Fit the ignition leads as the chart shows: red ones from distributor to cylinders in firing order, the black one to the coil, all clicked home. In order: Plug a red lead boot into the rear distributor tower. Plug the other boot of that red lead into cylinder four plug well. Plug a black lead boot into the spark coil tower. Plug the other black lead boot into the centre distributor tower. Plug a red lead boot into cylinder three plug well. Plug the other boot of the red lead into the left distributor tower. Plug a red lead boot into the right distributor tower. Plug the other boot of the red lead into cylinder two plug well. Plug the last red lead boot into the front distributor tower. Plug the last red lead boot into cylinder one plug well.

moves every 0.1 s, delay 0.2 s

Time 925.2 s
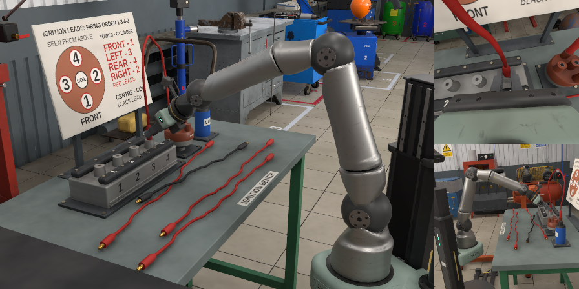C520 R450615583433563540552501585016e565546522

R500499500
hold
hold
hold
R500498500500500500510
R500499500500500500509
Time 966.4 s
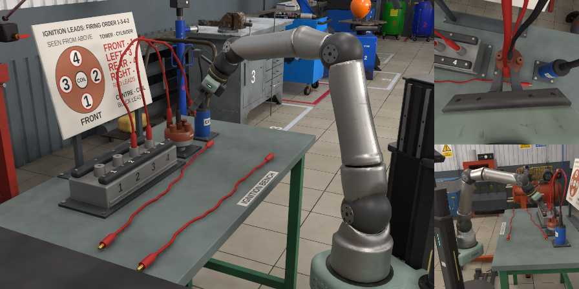C520 R478605614442579518521494598016e575548538

R480506500500503509500
R488505500500501506500
R495503500
hold
hold
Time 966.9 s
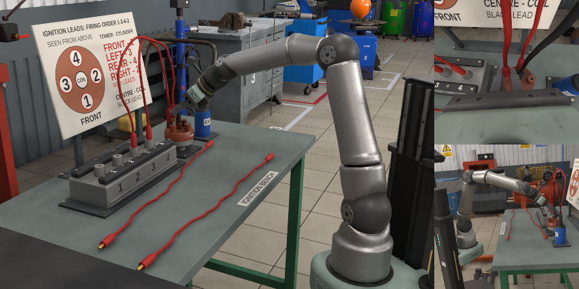C520 R465608613427565522528500596016e573549541

hold
hold
R500502500499501500500
R499505500
R499508500
R500510500
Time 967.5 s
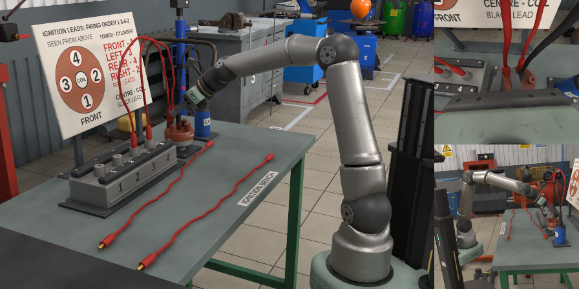C520 R465609613427565522529500596016e573549541

R500511500
R500512500
R500515500
R500515500
R500514500
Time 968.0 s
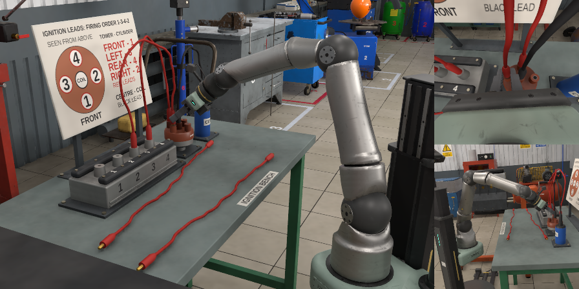C520 R465613613426564522529500596016e573550543

hold
R500504500
R500499500
R500498500
hold
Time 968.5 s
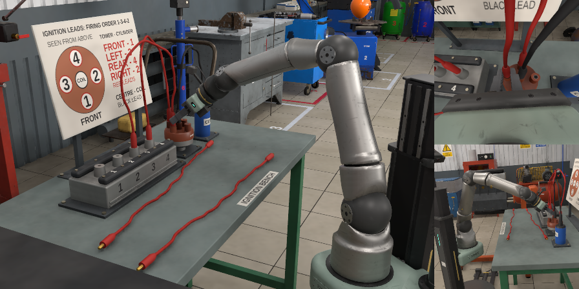C520 R465614613427564522529500596016e573550543

hold
R500498500500500500510
R500498500500500500509
hold
hold
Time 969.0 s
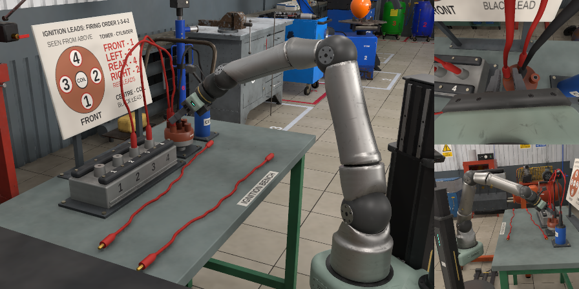C520 R465613613427565522529500596026e573550543

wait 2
R505498498
R511497496501499499500
R519495495502497496500
R525494495502495493500
R528494494504493490500
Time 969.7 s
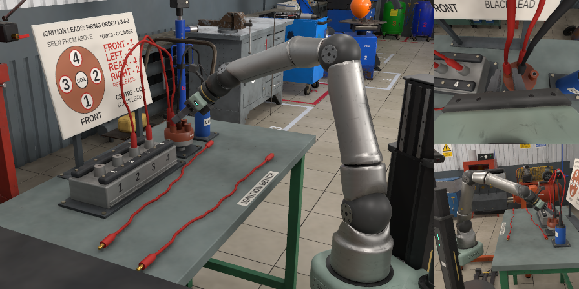C520 R468613611428566521528499596025e574549541

R528496494505491487500
R527497494505490485500
R527499495506490485500
R526500495506490485500
R526501496506490485507
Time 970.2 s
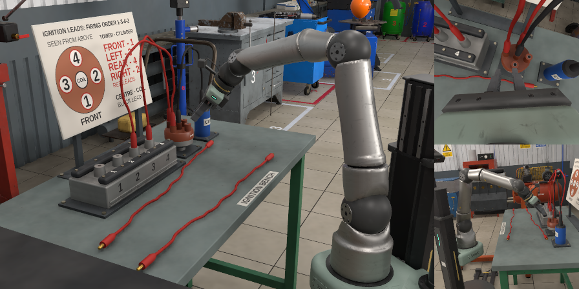C520 R483610608441579518511486598025e578546534

R525501496506490485500
R526502496506490484500
R526503497506490484500
R526503496506490485500
R526504496506490485500
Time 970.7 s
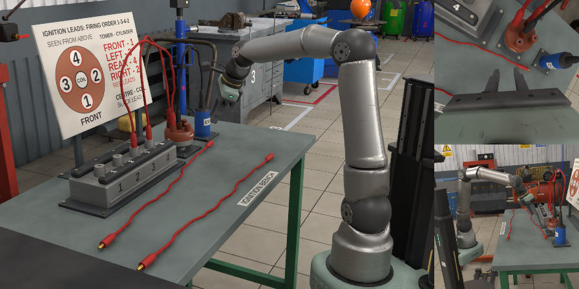C520 R499611606464591519483474595032e579544528

R525505497506490485500
R525506497506490485500
R525507496505490485500
R525507497505490485500
R525507497506490484500
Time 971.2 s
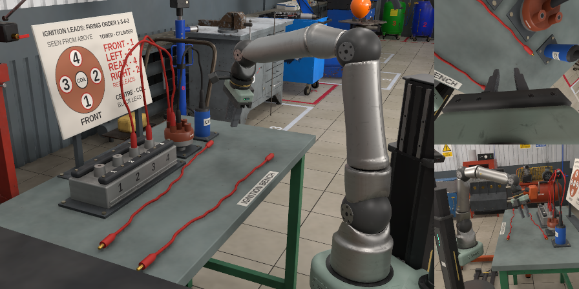C520 R512613605484596525460471587032e581544524

R524508497506490485500
R523510498506490485500
R523510498506490485500
R522511497506490485500
R522513498506490485500
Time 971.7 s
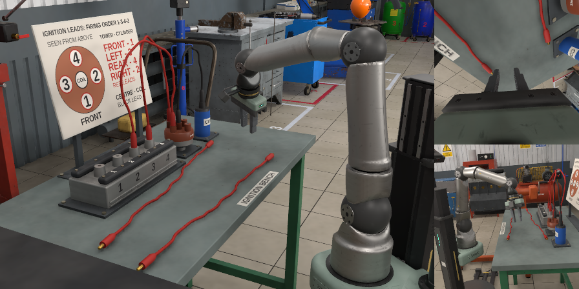C520 R526618603506594535436477573032e582543519

R521514498506490485500
R519516498506490485500
R517518498506490485500
R514519498505491487500
R510518499505493489500
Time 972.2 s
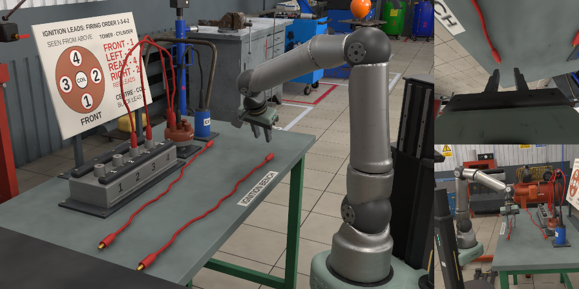C520 R538627602525583550417492555032e583542515

R507514500503495492500
R504510500502497496500
R502505500
hold
hold
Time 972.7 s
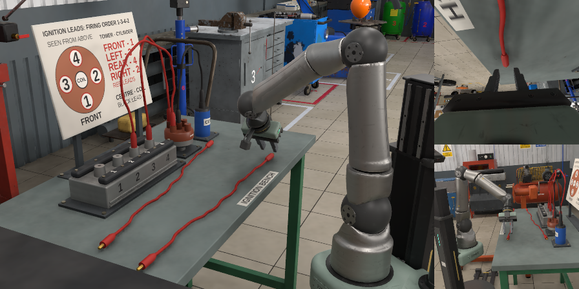C520 R541634602530577557412499547032e582542517

R500503500
R501507499499500499500
R501511499
R500514500500499500500
R500513500
R500509500
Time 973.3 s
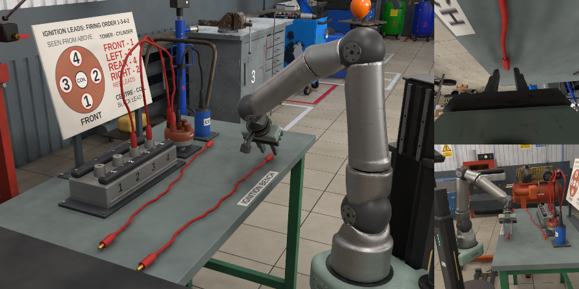C520 R542637602531577556412501547032e581543518

hold
R500501500
R500500500500500500469
R500500500
hold
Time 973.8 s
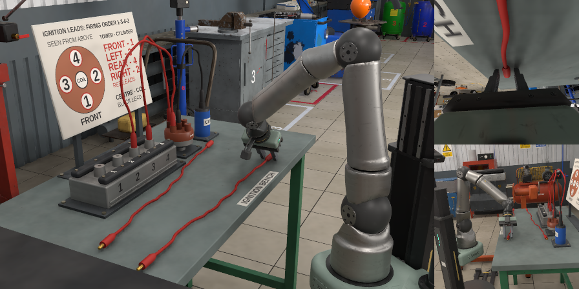C520 R542641602530577557412500547032e580543520

hold
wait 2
R500496500499501501500
R499491500499502503500
R497485501498504506500
R496479502496506508500
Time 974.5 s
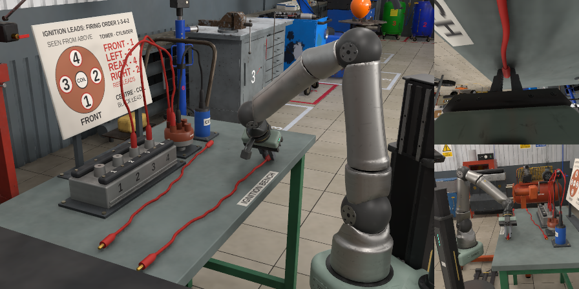C520 R542640602530577556412500547016e580543520

R494476503494507511500
R491475504494508513500
R488475505494509514500
R485477506493510514500
R483479508493510514500
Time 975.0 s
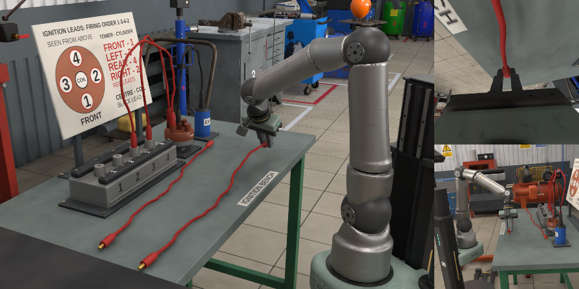C520 R538627603520587545420488559015e583542516

R481480509493509514500
R480482509494509515500
R479484509494509515500
R478485509494509514500
R477486510493509514500
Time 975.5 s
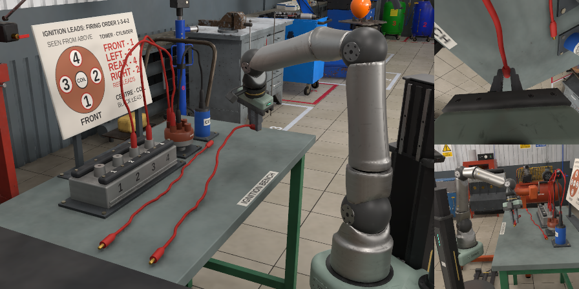C520 R529617607504595532436478573015e582543520

R476488510493510514500
R476489510494510514500
R475490510494509515500
R475491511494509515500
R474492511494509514500
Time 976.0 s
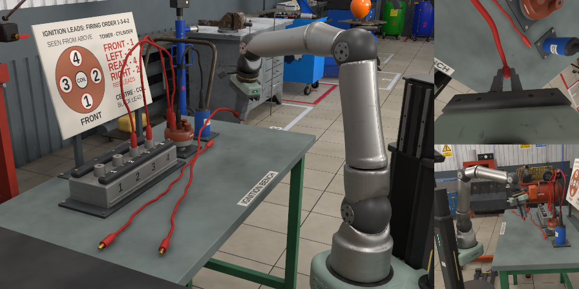C520 R516610612483596521457474586015e579544528

R474493510493509514500
R473495510493509515500
R473495511494509515500
R473496511494510515500e500505515
R473497511494510515500
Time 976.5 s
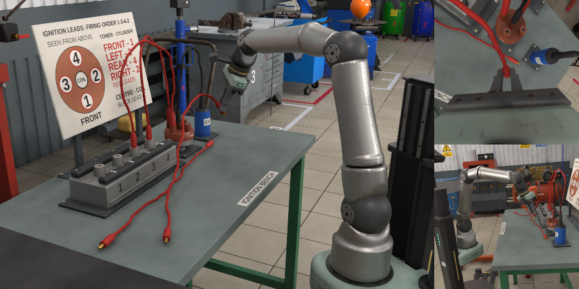C520 R501606618461591514480477595015e577547536

R473499511494509515500
R472500509494509514500
R472502509493509514500
R472504509493509515500
R476506509495509513500
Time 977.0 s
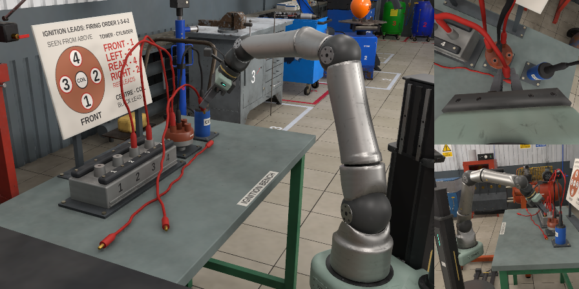C520 R486604624440579512503487599015e575550544

R480506507496507511500
R485505504497505508500
R491504503498503504500
R496501501499501502500
R499501500
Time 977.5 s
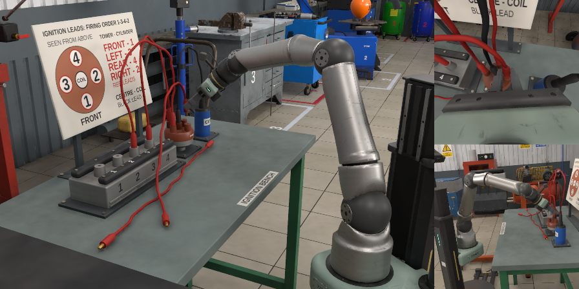C520 R473607628426566515519499598015e573553550

hold
hold
hold
hold
hold
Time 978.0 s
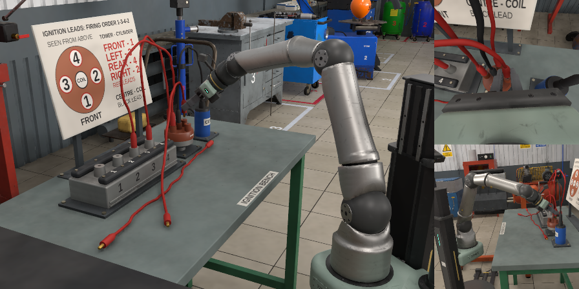C520 R472608628425564515520500598015e573554550

R499503500500500501500
R498506500
R499508500500500501500
R500509500
R500511500
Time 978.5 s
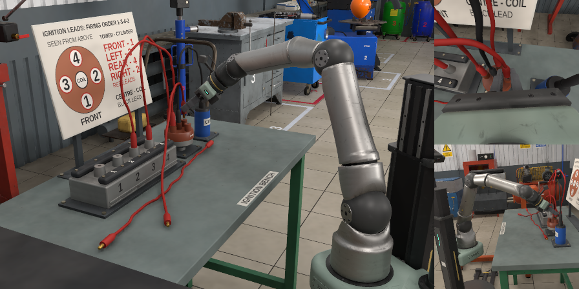C520 R472609628424564515520500598015e573554551

R500513500
R499515500
R499515500
R499515500
R499510500
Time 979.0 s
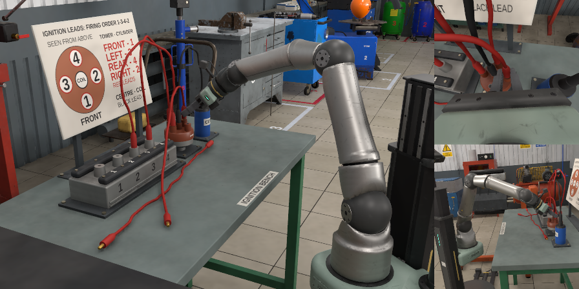C520 R472613628423562516520500598015e574554552

R499505500
R499500500
R499499500
hold
R500498500
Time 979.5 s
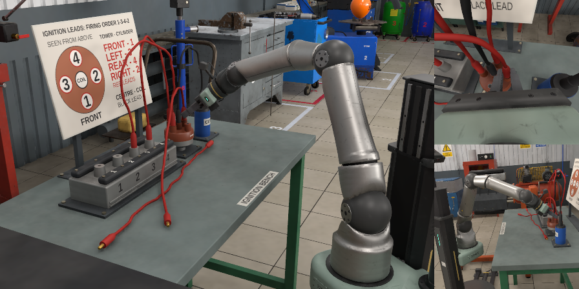C520 R472614628424563515520500598015e574554552

hold
R500498500500500500510
R500498500500500500509
hold
hold
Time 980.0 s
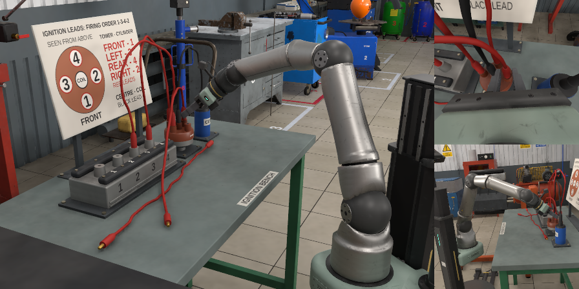C520 R472613628424564515520500598025e573554552

R500501500
hold
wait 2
R504496498
R509491496499501499500
R515482491497502497500
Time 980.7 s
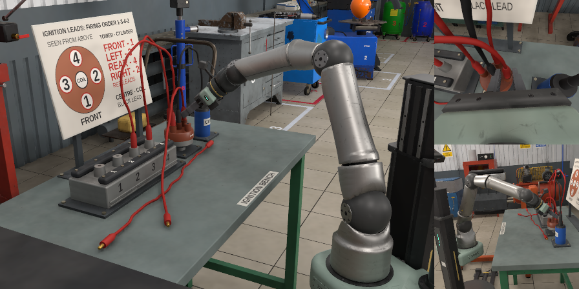C520 R472613628424564515520500598024e573554552

R520475486495504495500
R523470477493506493500
R523471470490508491500
R519474463488509489500
R514478458488509488500
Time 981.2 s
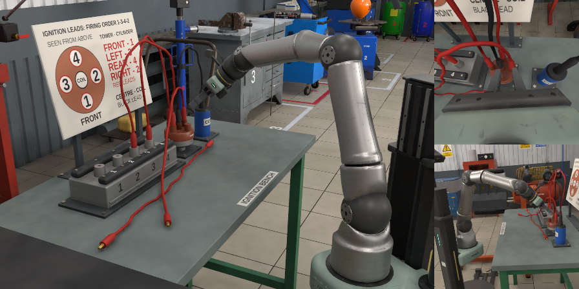C520 R481603621430570514526506596024e576549541

R510483454488509488500
R507487451487509488507
R502492449487509488500
R499495449487509488500
R497499448487509488500
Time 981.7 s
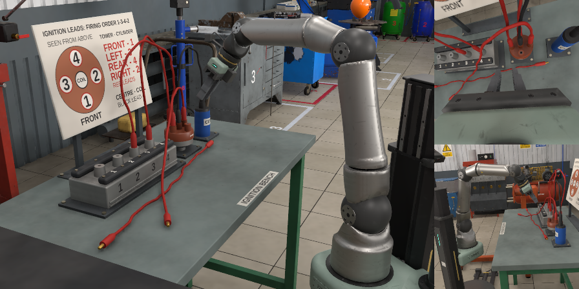C520 R489591598449585508545519587030e579544525

R495502448488509488500
R493504448488509488500
R492506449487509488500
R491509449487509489500
R490511450487509489500
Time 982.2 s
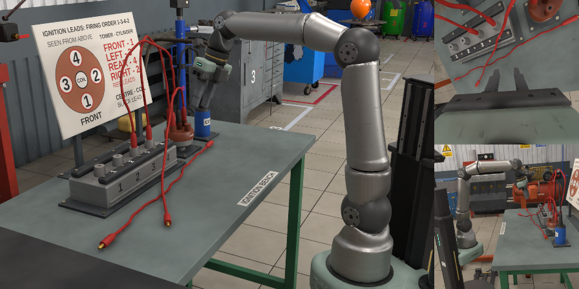C520 R487591569469595495564525572031e578543519

R490512451487509489500
R489514452488509488500e488503508
R488517453488509488500
R488519455487509489500
R488521454487509489500
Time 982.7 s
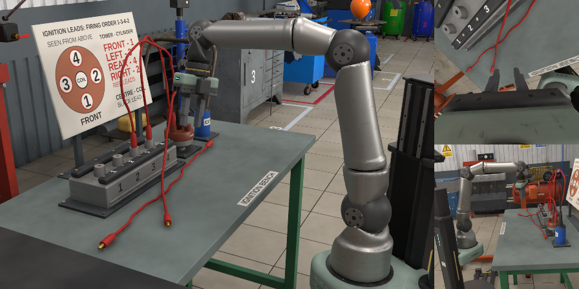C520 R482597541488596476581523553031e573544521

R488524457488509489500
R487527460488509489500
R488530462487509489500
R490535466488509490500
R491537471489509490500
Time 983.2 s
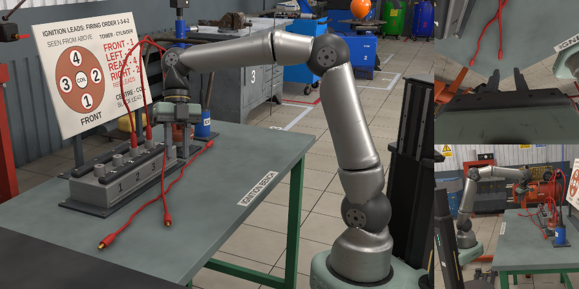C520 R476610517503589455593514533031e562547525

R492537478490507492500
R494534485492506494500
R497525491496504496500e489508510
R499516496
R500508499499500500500
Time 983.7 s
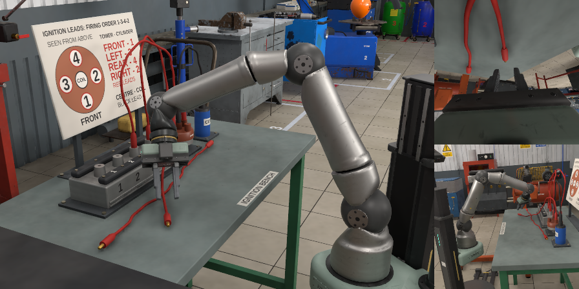C520 R471629503510577437598501517031e550553530

R500502500
hold
hold
R500503500
R500506500
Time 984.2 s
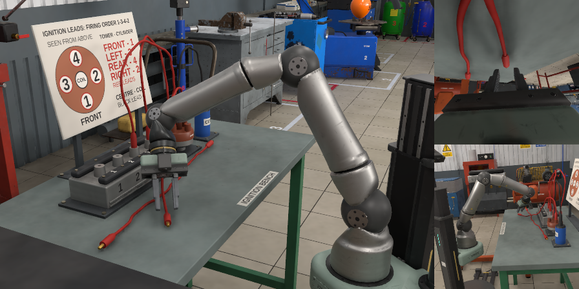C520 R471634501510576436599500516031e549555532

R499511500
R499515500
R500513500
R500508500
R500504500
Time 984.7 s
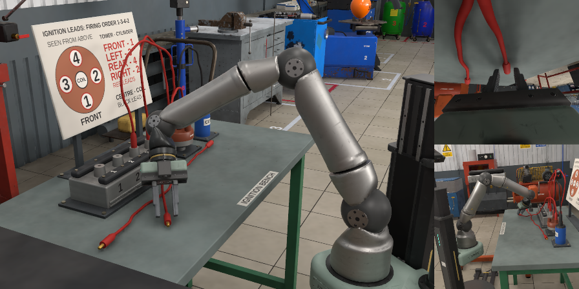C520 R471639501510576436599500516031e547556533

hold
hold
R500500500500500500469
hold
hold
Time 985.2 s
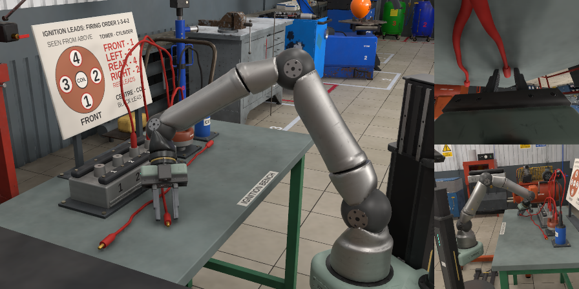C520 R471641501510576436599500516026e546557534

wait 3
R500496501501500500500
R500491501503499502500
R499484502506497504500
R498479503509496505500
R497476506512495507500
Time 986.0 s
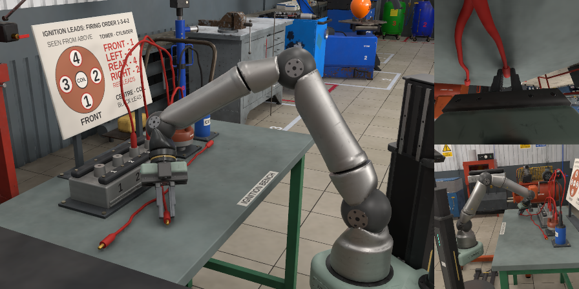C520 R471639502510578438599501517016e547556533

R495474508515494509500
R493474510515493509500
R491476512515493509500
R490478514515494509500
R490479516516494509500
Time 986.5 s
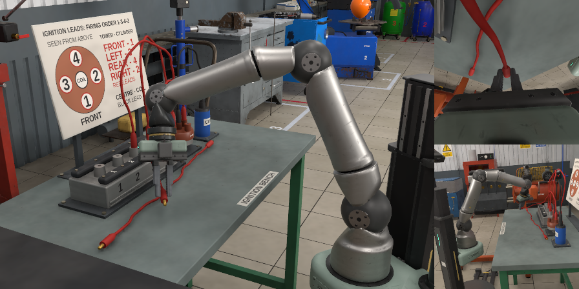C520 R468626505503591458595510528016e554550525

R488481518516494509500
R487482519515494509500
R486484519515493509500
R485485520516493509500
R484488521516494509500
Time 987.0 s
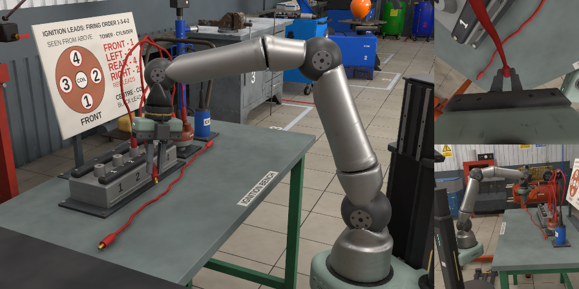C520 R462614514490598485589516543016e558548520

R484489522515494509500
R484490523515493509500
R484491523515493509500
R483493523515494509500
R482495523516494509500
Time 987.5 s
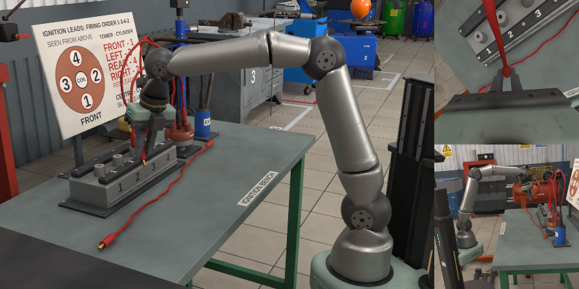C520 R453608526473596512579515559016e560547517

R482497522516493509500e502500501
R482498523515493510500
R481501523515494510500
R481504521515494509500
R482506520514494508500
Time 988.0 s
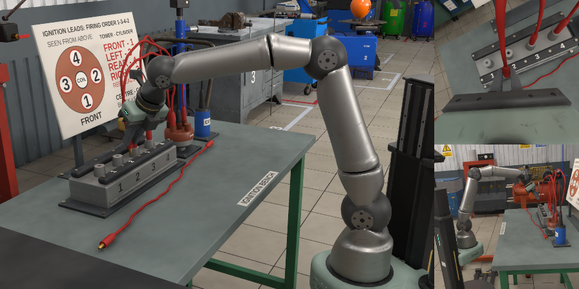C520 R443605539454582533568509572016e560547517

R485506517512495507500
R489506511508497505500
R493505506505498503500
R496503503
R499501501
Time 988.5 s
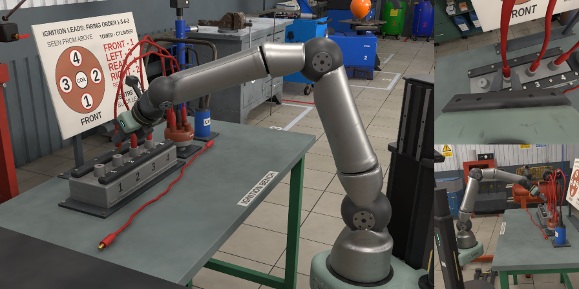C520 R434608549440566545560501580016e557548517

hold
hold
R501503499500499501500
R501507499
R501509499
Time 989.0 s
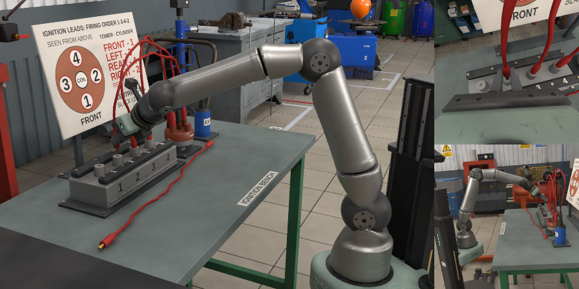C520 R433609549438564546559500581016e557548517

R500510500
R500510500
R500512500
R500515500
R500515500
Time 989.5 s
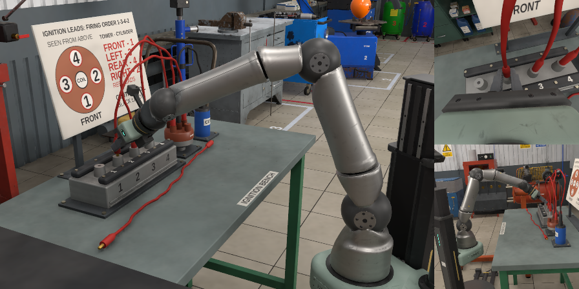C520 R433613549437563546559500581016e556548516

R500515500
R500510500
R500505500
R500499500
R500498500
